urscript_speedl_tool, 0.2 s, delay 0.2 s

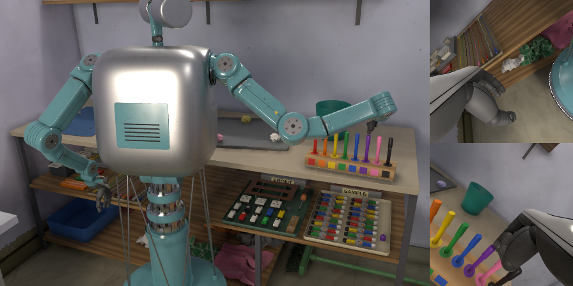R 535 529 1347, 5 94 34, 38 -33 87, 0, tips 21 44 80, 18 47 124, 6 44 75. L -516 892 1494, -5 97 -25, -19 -26 -95, 46, tips 15 -16 124, 21 -77 125, 4 -77 125. Base. Camera 1456, -1 38 93, 100 4 0

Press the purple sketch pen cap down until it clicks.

speedl(in_tool([-0.002, -0.022, 0.043, 0.00, 0.00, 0.00]), a=5) # right
rq_move(255) # right
set_thumb([0.000, 0.000, 0.000]) # right
set_index([0.001, -0.006, -0.001]) # right
set_middle([0.000, 0.000, 0.000]) # right
speedl(in_tool([0.000, 0.000, 0.000, 0.00, 0.00, 0.00]), a=5) # left
rq_move(132) # left
set_thumb([0.000, 0.000, 0.000]) # left
set_index([0.000, 0.000, 0.000]) # left
set_middle([0.000, 0.000, 0.000]) # left
set_base([0.000, 0.000, 0.00])
